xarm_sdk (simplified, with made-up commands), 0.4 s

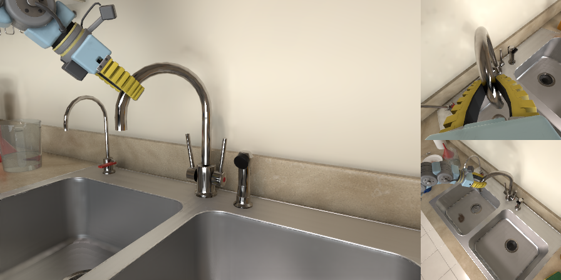R 694 -85 442, 70 -34 -62, -46 -89 -4, 20. Camera 218 -516 475, 86 46 -20, 47 -88 2
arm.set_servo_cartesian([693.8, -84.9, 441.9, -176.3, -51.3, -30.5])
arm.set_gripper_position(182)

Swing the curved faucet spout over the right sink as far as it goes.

arm.set_servo_cartesian([673.4, -144.9, 441.4, -183.3, -51.5, -9.6])
arm.set_gripper_position(120)
